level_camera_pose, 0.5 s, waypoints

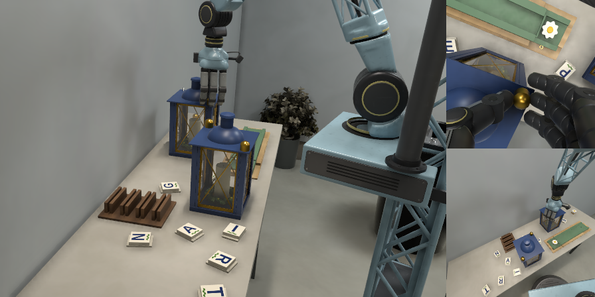R -14 417 1462, 0 100 0, 14 0 -99, 21, tips 0 -22 174, 30 18 176, 0 23 178, -30 17 176. Camera 651, 3 38 92, 100 -7 0
R496604616500600500514500401021t500500500i500500500m500500500r500500500

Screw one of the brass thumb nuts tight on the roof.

R496604615500600500440500420006t500507498m500492498
